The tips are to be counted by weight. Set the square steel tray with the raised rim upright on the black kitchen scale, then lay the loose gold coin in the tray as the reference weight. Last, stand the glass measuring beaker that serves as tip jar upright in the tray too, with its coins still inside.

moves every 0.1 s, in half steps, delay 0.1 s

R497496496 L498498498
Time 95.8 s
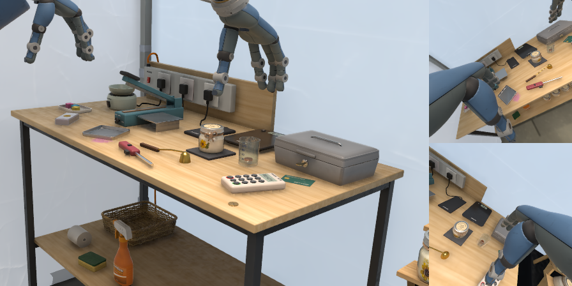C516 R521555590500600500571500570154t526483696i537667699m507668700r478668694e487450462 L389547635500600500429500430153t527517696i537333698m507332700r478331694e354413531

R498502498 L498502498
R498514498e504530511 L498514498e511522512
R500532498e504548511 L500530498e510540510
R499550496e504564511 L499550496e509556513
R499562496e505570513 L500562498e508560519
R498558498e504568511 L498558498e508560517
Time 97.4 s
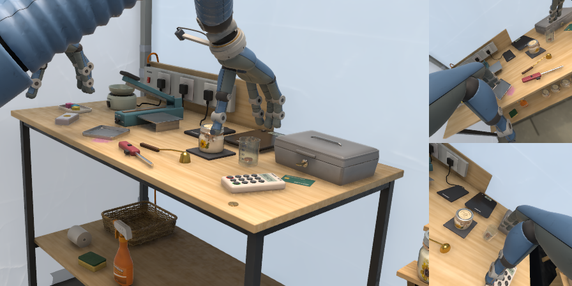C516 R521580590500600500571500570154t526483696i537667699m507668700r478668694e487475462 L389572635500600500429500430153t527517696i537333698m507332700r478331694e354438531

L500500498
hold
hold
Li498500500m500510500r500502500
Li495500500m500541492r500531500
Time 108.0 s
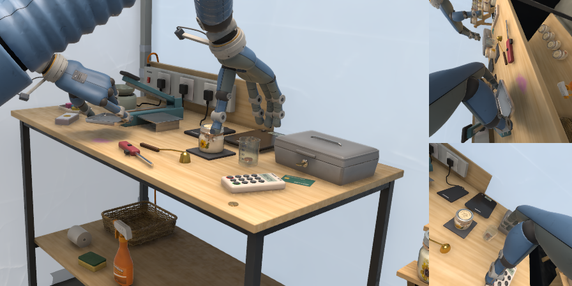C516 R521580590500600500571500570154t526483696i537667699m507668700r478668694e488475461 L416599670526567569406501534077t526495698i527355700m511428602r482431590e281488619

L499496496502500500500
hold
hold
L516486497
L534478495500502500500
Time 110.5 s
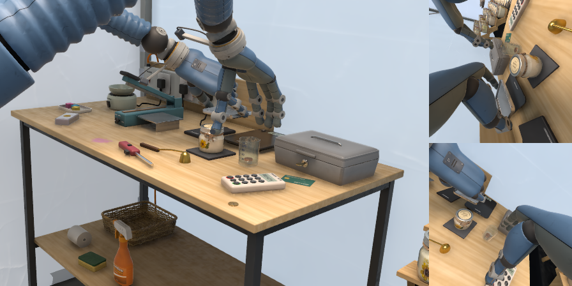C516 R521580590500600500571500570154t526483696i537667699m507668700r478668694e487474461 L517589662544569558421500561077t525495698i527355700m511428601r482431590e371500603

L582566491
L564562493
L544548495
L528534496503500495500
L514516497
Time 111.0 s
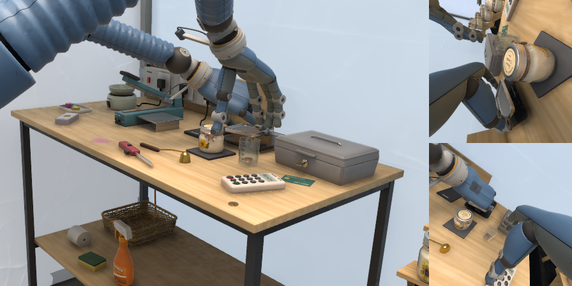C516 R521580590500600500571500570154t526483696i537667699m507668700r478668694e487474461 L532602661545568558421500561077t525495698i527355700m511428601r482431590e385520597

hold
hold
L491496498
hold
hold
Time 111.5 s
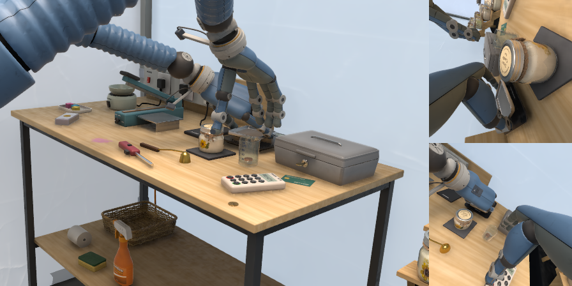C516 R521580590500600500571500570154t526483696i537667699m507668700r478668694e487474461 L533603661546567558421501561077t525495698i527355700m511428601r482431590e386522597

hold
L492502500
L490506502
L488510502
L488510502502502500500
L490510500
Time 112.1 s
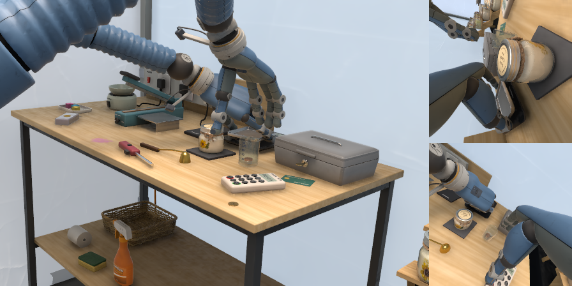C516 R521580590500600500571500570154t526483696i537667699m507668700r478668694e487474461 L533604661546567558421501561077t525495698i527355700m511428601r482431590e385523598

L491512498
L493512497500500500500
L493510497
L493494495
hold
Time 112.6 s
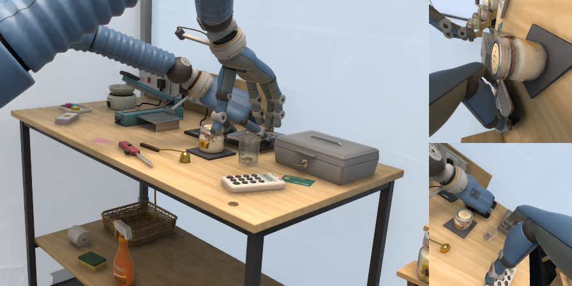C516 R521580590500600500571500570154t526483696i537667699m507668700r478668694e487474461 L532607662547566558422501562077t525495698i526355700m511428601r482431590e385525598

hold
hold
hold
hold
hold
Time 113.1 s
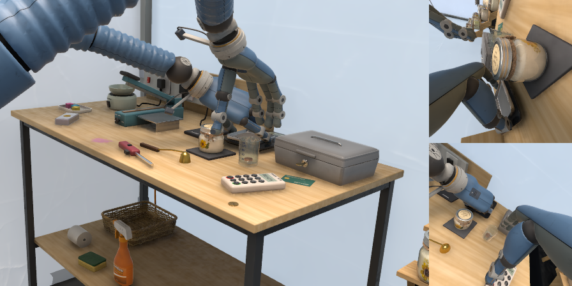C516 R521580590500600500571500570154t526483696i537667699m507668700r478668694e487474461 L532606661546567558422500562077t525495698i527355700m511428601r482431590e385524598

Ri499500500m500496500
Ri496500500m500469496r500480502
Ri493500499m501425472r500439490
Ri492500499m503415436r502405449
Ri494501499m503444431r504424422
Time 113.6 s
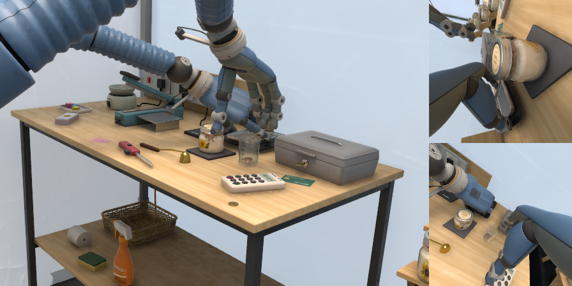C516 R521580590500600500571500570128t526483696i531666698m507606682r478619689e487474461 L532606661546567558422500562077t525495698i527355700m511428601r482431590e385524598

Rm502481454r503466434
Ri499500500m501496483r502494469
Rm501499495r501498490
Rt500501501i500498501r500501493 Lt501485500i501514501
R496500491t500510502i500490503m500500499 L494496499t500493500i500506500
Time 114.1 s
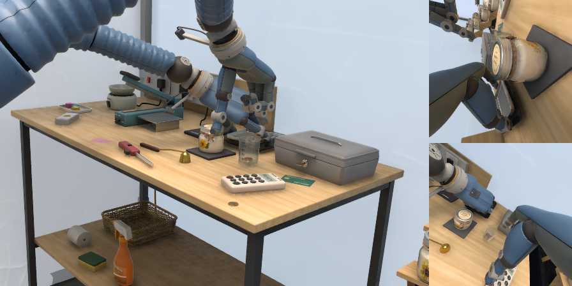C516 R521580590500600500571500570110t526482696i527667697m511570621r482563611e487474461 L532606661546567558422500562077t525495698i527355700m511428601r482431590e385524598

R494502479t500511501i500489502 Lt500501500i500499500
R494506460t500515501i499487501 Lt500502500i500498500
R493508446t500512500 Lt500503500i500498500
R492512432502498500500t500512500 L491480498t500503500i500497500
R490514422t500512500i500494499 L491460498t501506500i500495500m500501506r500502505
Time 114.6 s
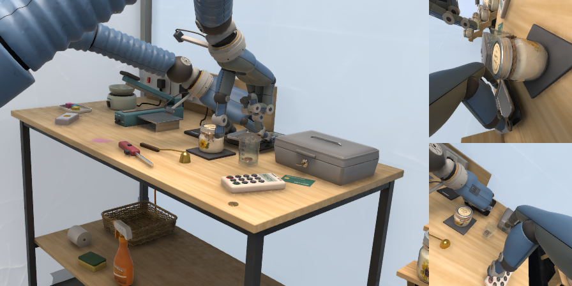C516 R520582583500600500571500570082t527502698i526649701m511570620r482565606e488471454 L532606662546567558422500562082t525498698i527352700m511428601r482431590e385524598

R489516417500498498500t500512500i500491499 L487436498494492499500i500495500m500502511r500502508
R488518413t500511500i500490500 L481424496484484499500t501504500m500503512r500502508
R488518413500500498500t500510500i500489500 L473426495475476497500m500500510r500501509
R490518412t500509500i500488500 L467440497468470494500m500499507r500501508
R490520412498500500500t500509499i500489500 L463454497466468495500r500501506
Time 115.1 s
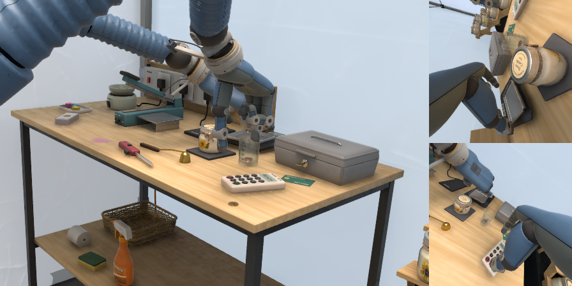C516 R519585567502600502570497571059t527518698i526636700m511570620r482565606e490468442 L530595661543570557417506556090t526504698i527346700m511431615r482434600e383513597

R491520414498498500500t501508494i501488494 L463462497466468493500m500500503
R491520414t501509489i502488487 L463464497468470494500i499499500
R488518413498498500500t502507487i504488480 L463464499468468494500m500500501r500500501
R488522413t500503493i503490485 L463466499466468495500
R489526415498498500500t500501496i502490493 L463466499466468495500
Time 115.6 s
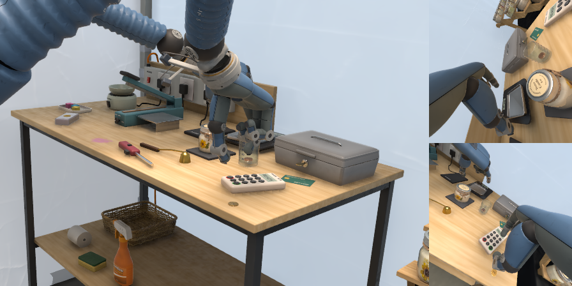C516 R517590547503600504570495572031t529534685i530612682m511570620r482565606e493468422 L522586660534582546407523528091t526505698i526345700m511430620r482435606e377497596

R492536422t501511491i501492499 L461470500466470495500
R492546430498500500500t501512492 L461472500468468494500
R493554444 L461474500468468494500
R494556458498500500500t500502500 L461476500467468497500
R495552475t501497501i501494498m500500498r500500498 L461478500467470497500
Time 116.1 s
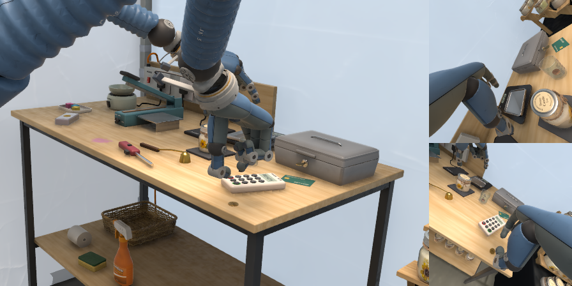C516 R516598532503600505569494572016t529545677i531603679m511570620r482565606e496473411 L515581659529590532405531501091t526505698i526345700m511430620r482435607e374489594

R496546489t500503499i500499500m500501500r500500501e526538515 L462476502466470495500
R495536495r500500501 L461480500468468494500
R496528499t500504499m500500501 L459482500469468496500
R498516498 L461484498469468496500
L461484500467468497500
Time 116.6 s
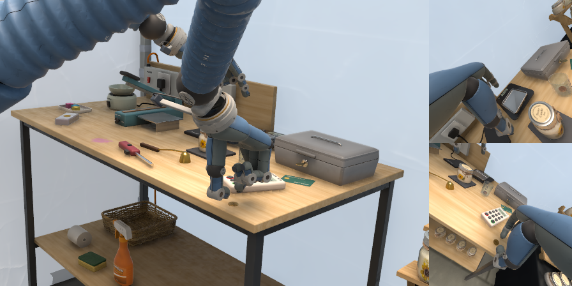C516 R515609529503600504569495572013t529548676i532602679m511570620r482565607e501480411 L507577658528595514411531468091t526505698i526345700m511430620r482435607e372479589

L461484500466468495500
L459488500467470497500
L459490498469470496500
R496496501500500498500 L459492500469470496500
L459492500468468494500e524494467
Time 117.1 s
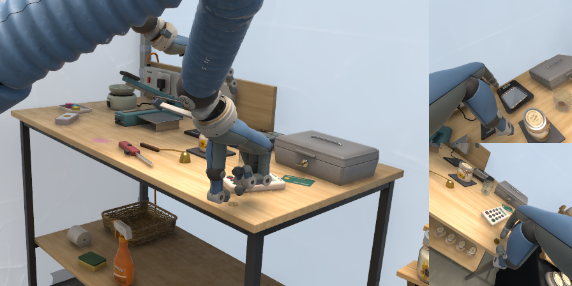C516 R516610529503600504569495572012t529548676i532602679m511570620r482565607e501480411 L500575657531595498421524443091t526505698i526345700m511430620r482435607e371473584

L459494500466468495500e526496466
L459496498468470494500
L459496498469470496500
L461498498471472498500
L467498499475476497500
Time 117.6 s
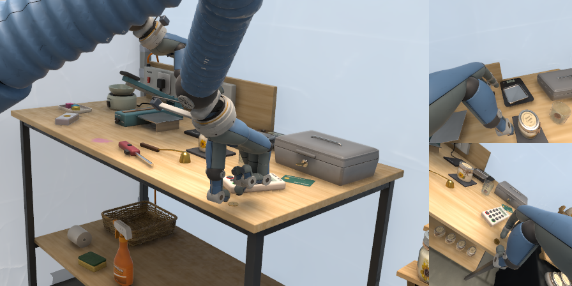C516 R516610529504600504569495572012t529548676i532602679m511570620r482565607e501480412 L492574655539590482440510420091t526505698i526345700m511430620r482435607e371467578

L475496499481482498500
L480500500485486497500
L485498499
hold
R498496498
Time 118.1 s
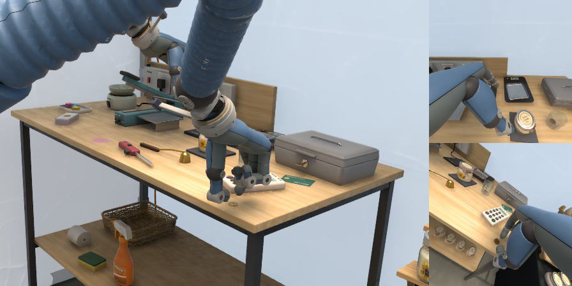C516 R516610529504600504569495572012t529548676i532602679m511570620r482565607e501480412 L488574655544586476451500413091t526505698i526345700m511430620r482435607e371466576

hold
hold
hold
hold
hold
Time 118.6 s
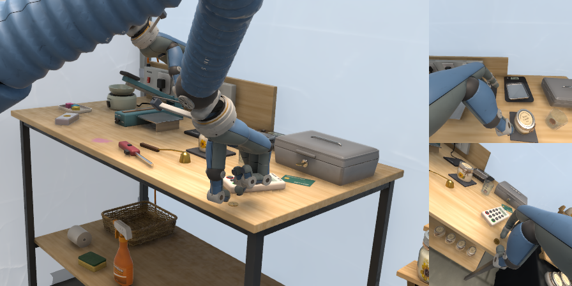C516 R516610529504600504569495572012t529548676i532602679m511570620r482565607e501480412 L488574655544587476451500413091t526505698i526345700m511430620r482435607e371466576

R496494499 L492500502
R494494499
L492498502
hold
R498496500
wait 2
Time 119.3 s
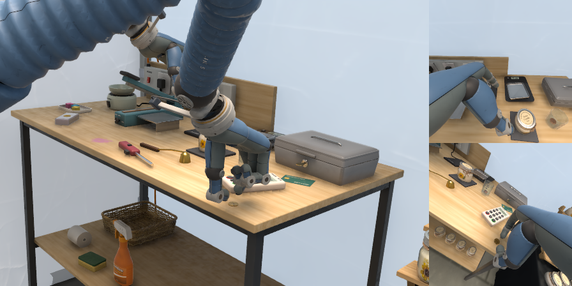C516 R515609529504600504569495572012t529548676i532602679m511570620r482565607e501480412 L488574655544587476451500413091t526505698i526345700m511430620r482435607e370466576

R498498502
R501502504
R501506506
R501508506 L496498501
R501508506
R503508505
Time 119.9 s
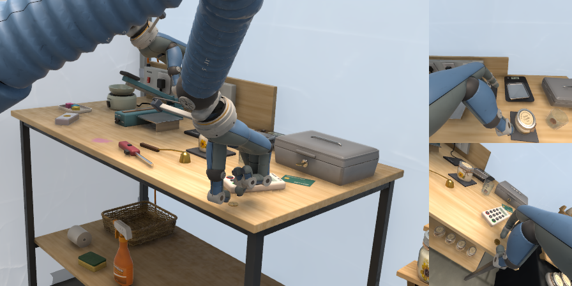C516 R516611530503600503569495572012t529548676i532602679m511570620r482565607e501480413 L488574655544587476451500413091t526505698i526345700m511430620r482435607e370466576

R504508507
R504508507
R502508508
R501508504
R498508502
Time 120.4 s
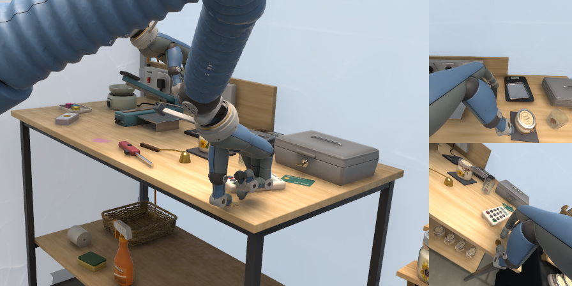C516 R517614532503600503569495572012t529548676i532602679m511570620r482565607e503482416 L488574655544587476451500413091t526505698i526345700m511430620r482435607e370466576

R498508500
R498510500
R498512500
R498496500 L496498499
hold
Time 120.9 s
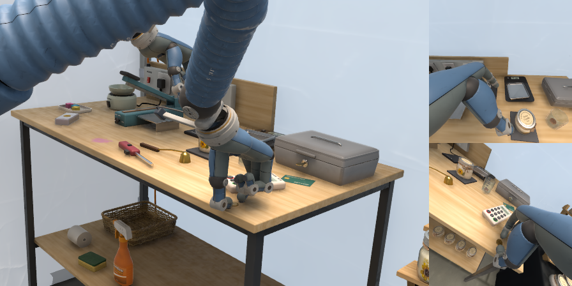C516 R517615532504600504569495572012t529548676i532602678m511570620r482565607e503483416 L488574655544587476451500413091t526505698i526345700m511430620r482435607e370466576

R498496498i500501500
hold
hold
R496496499
Rt500502500i500498500
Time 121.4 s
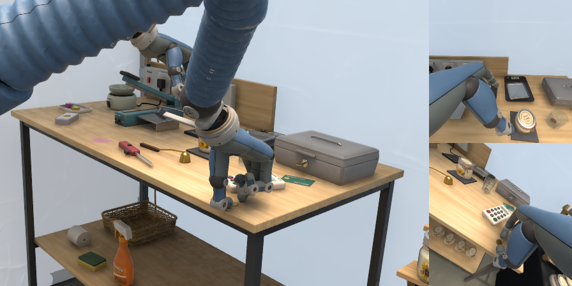C516 R517615532504600504569495572012t529548676i532603678m511570620r482565607e503483416 L488574655544587476451500413091t526505698i526345700m511430620r482435607e370466576

R496498501t500504500i500495500
R498500500t500504500
Rt500503500i501495500
R498500498t500502500i501495500
Rt500502500i501495500
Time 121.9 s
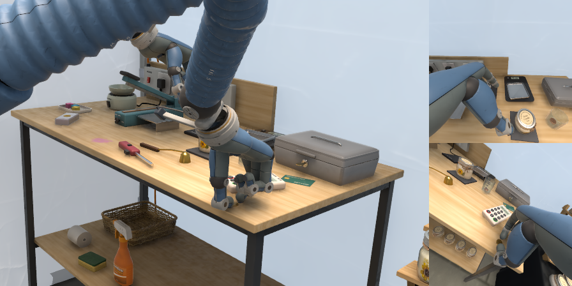C516 R517615532504600504569495572005t530553676i532596678m511570620r482565607e503483416 L488574655544587476451500413091t526505698i526345700m511430620r482435607e370466576

Rt500503500i500495500
Rt500503500i500496500
Rt500500499i500499499m500500499r500500499
Rt501502498i501497498m500500496r500500496
Rt501504498i501495498m500499495r500500495
Rm500499495r500500495
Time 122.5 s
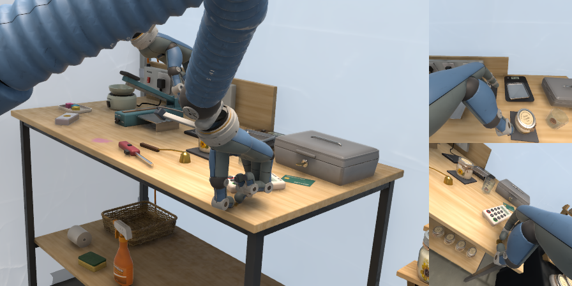C516 R518615532504600504569495572003t530553676i533594678m511570617r482565604e503483416 L488574655544587476451500413091t526505698i526345700m511430620r482435607e370466576

R496500499500500500500t500506498m500500495r500500495
R496492499i500494498m500500495r500500495
R496480499i501494498m500500495r500501496
R499458506t501505499i501495498m500500495r500501496
R499438516500502502500t501503499i501497498m500500495r500501496
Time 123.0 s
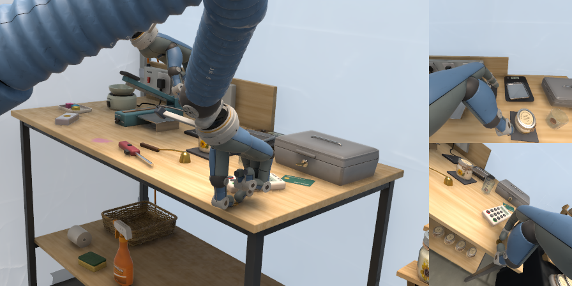C516 R517613532503600504569495572002t529553676i533594679m511569608r482566596e502482416 L488574655544587475451500413091t526505698i526345700m511430620r482435607e370466576

R504422540503506504500m500501497r500502497e475458528
R509416562506510507500t500503499m500502499r500502499
R514416587508512509500m500501501r500501501
R517416601508512511500t500504499i500496499m500501500r500500501
R517426613510514510500i500495498m500500499r500500499
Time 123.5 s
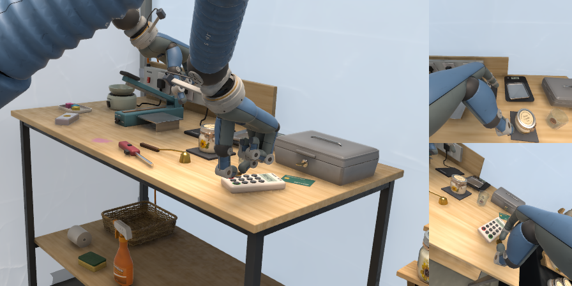C516 R520597546498600508574496567003t530553676i533594679m511571605r482568594e496472423 L488574655544587476451500413091t526505698i526345700m511430620r482435607e370466576

R519440621512516510500t501505498i501495498m500501497r500501498e493504593
R518460627514518509500i501494497r500501497
R520476629516520509500t500506498m500501498
R521488631518520509500
R521494631518520509500m500500499
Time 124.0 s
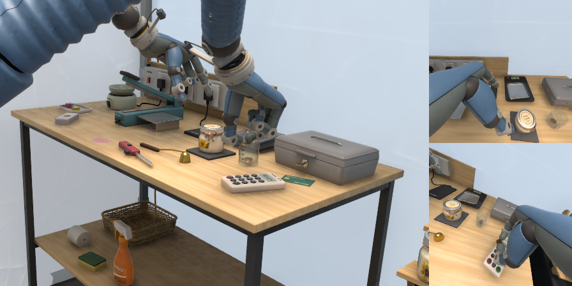C516 R523588571491598515581499558004t530553676i532593679m511572602r482568591e494472439 L488574655544587476451500413091t526505698i526345700m511430620r482435607e370466576

R521498631520520508500
R521498631520520508500
R523500630522520506500
R523498630522522506500
R523500630522522506500
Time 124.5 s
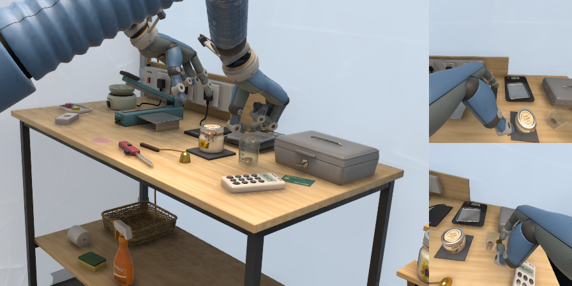C516 R528588603485595529590501545004t529553676i532594679m511572602r482568591e492485465 L487574655544587476451501413091t526505698i526345700m511430620r482435607e370465576

R521500631522522506500
R521502631521522504500
R522506628521522502500 L498496498
R519522623521520502500
R519542614518518500500
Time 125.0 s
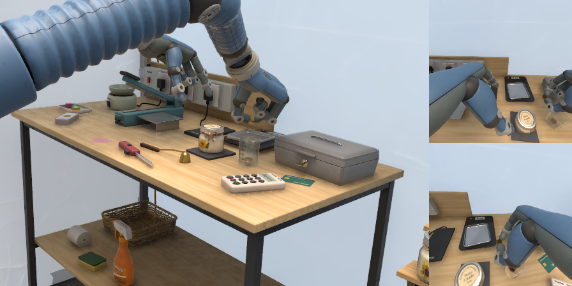C516 R532588630484590540595502532004t529553676i532594679m511572601r482568591e488497483 L487574655544587476451501413091t526505698i526345700m511430620r482435607e370465576

R515560593516514499500
R512572569512510498500
R508566541
R506554521
R503532505
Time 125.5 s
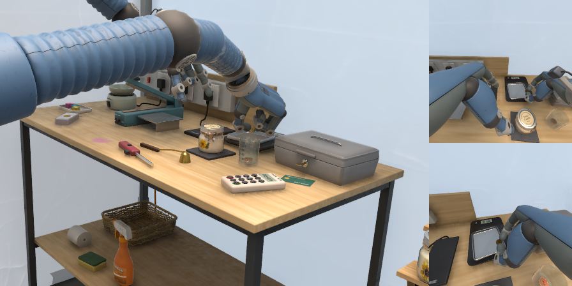C516 R534602649485587547596502526004t529553676i532594679m511572601r482568591e477522503 L487574655544587476451500413091t526505698i526345700m511430620r482435607e370465576

R503516495
R500504492504502497500t501505498i501495498
Rt501503498i501497498
Rt501503499m500499502r500500502
Rm500499504r500499503
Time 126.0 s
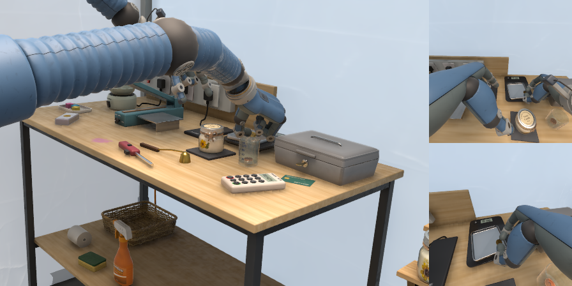C516 R535605650487586549597500525004t530553676i533594679m511572602r482568591e477524503 L487574655544587475451500413091t526505698i526345700m511430620r482435607e370465576

R497500495i500497499m500499504r500499504
R497504496t500503499m500500503r500499503
R495508497
R495510497
R495510495m500500502
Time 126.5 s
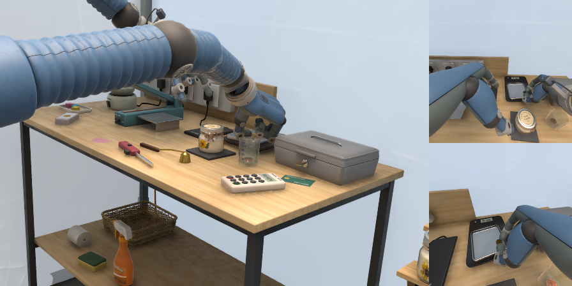C516 R535606650487586549597501525003t530553676i532594679m511571606r482567595e477525504 L487574655544587475451500413091t526505698i526345700m511430620r482435607e370465576

R496510493
R496508493
R496494493t500503499i501496498m500500499 L499498496
Rm500500498r500500499 L499498496
Rt499503499r500500498
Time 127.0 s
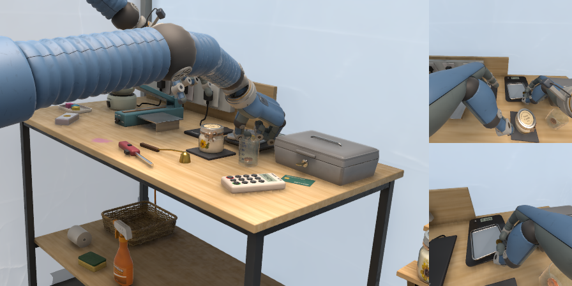C516 R535607650487586549597500525003t530553676i533594679m511571607r482567595e477526504 L487574655544587475451500413091t526505698i526345700m511430620r482435607e370465576

Rm500500498
hold
hold
Rt500502499m500500501r500500501 Li501500500
R494494493 Lt500503500i504497500m499499515
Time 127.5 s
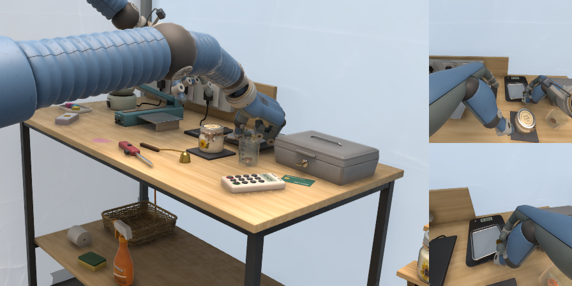C516 R535607650487586549597500525003t530553676i533594679m511571605r482567594e477526504 L487574655544586475451500413091t526505698i526345700m511430620r482435607e370465576

Rm500500502r500500502 Lt500507500i509492500m498486546
Rt500503499 Lt501510499i510489499m499443571
Lt501509498i510492499m501410558
Li507496499m502423527
Lm502460504
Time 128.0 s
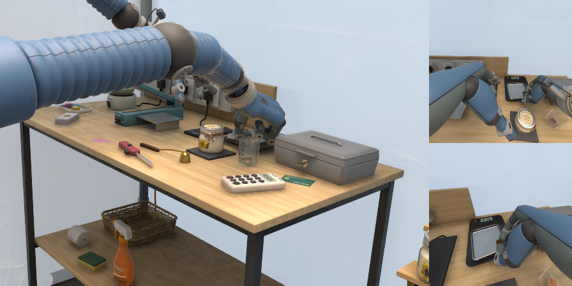C516 R535607650487586549597500525003t529553676i533593679m511571607r482567595e477526504 L487574655544586475451500413144t527516697i539334699m510357699r482435607e370465576

Lm501486500
hold
R496494493i500498499m500500501 Lt500494502i500502501m500501500
Rt500501500i500499500 Lt500483502i500510501m500512500
Rt500499500i500501500m500500499 Lt500483502i500512501
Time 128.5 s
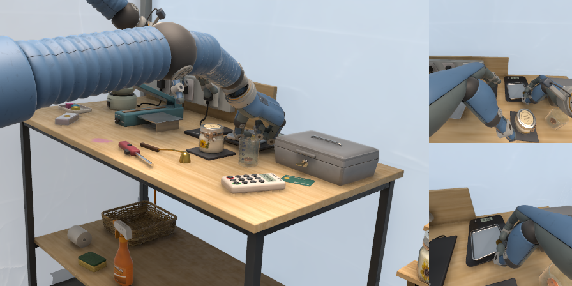C516 R535607650487586549597500525003t529553676i533593679m511571608r482567595e477526504 L487574655544586475451500413146t527510698i541339700m511337700r482435607e370465576

Rt500498500i500502500m500500499 Lt500488500i500510500m500511500
Rt500496500i500503500 Lt499491499i500509499m500511499
Rt500499500i499505500m500499505r500499505 Lt499490499i500510499m500511499
Rm500499509r500498507 Lt500489500i500510500m500512500
Rm500500509r500498508 Lt500495500i500511500m500511500
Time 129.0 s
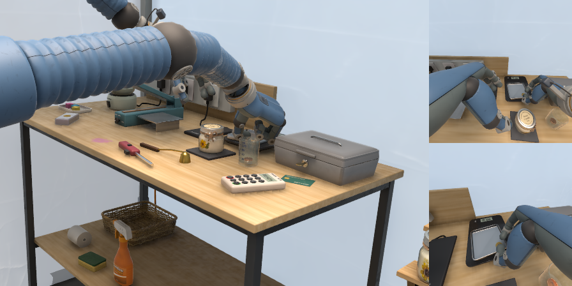C516 R535607650487586549597500525008t529551676i532599679m511570612r482566600e477526504 L487574655544587475451500413107t526490698i541357700m511356699r482435607e370465576

Rm500500504r500499506 Lt500496500i500505500m500505500
Rm500500504 Li500504500m500504500
Lt500496500i500501500r500500499
Rr500500501 Lt500500501m500501500r500501500
Lt500501500m500501500r500501500
Lt500501500r500500501
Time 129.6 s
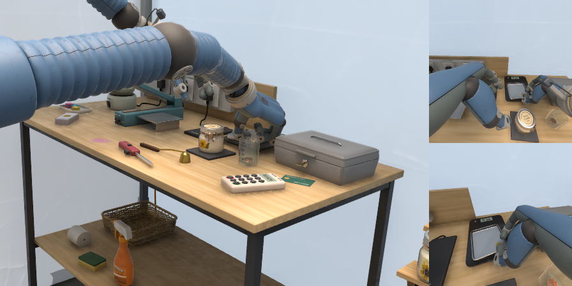C516 R535607650487586549597500525008t529551676i532599679m511570619r482565606e477526504 L487574655544587475451500413096t526486698i541364700m511364699r482436607e370465576

Lr500499500
Rm500500501
hold
R496480493
R496460493
R494432479498498498500
R490414459494494499500
R486406433489490496500i500499500
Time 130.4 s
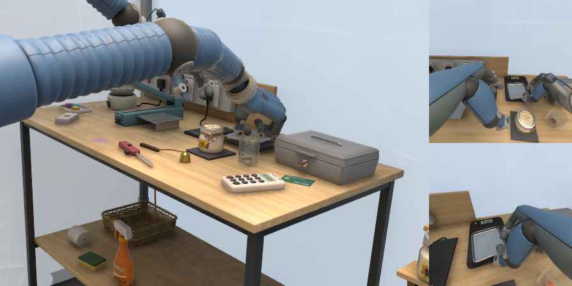C516 R535601649487586549597500525008t529551676i532599679m511570620r482565606e479518501 L488574655544586475451500413096t526486698i541364700m511365699r482435607e370465576

R484410411485486497500
R479420398483484495500
R478428392481482496500
R477436388476480495500
R476446382474478493500
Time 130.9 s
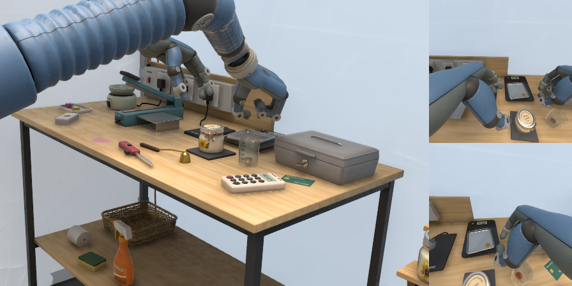C516 R532584630488591539594498534007t529551676i532599679m511570620r482565606e487495482 L487574655544586475450500413096t526486698i541364700m511365699r482435607e370465576

R474458381472474492500 L507498486
R473470377469472490500e521458432 L521496471
R473482377469472488500 L542496446500502500500
R474490375469472488500 L558496427
R474498375471474488500 L574498411502504500500
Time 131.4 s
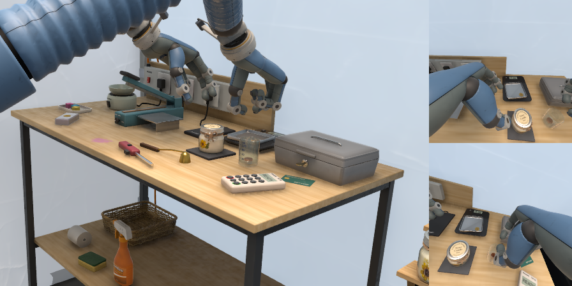C516 R527577603491598519586497551007t529551676i532599679m511570620r482565606e491481463 L492574650544586474450500414096t526486698i541364700m511365699r482435607e374466572

R474502375473476487500 L578498404502504500500
R473508377477480488500 L580500402502504500500
R473514377482484491500 L578506402500504500500e561540449
R475516389487490495500 L575520407500504500500e554546466
R480518402489494498500 L570538414e549552482
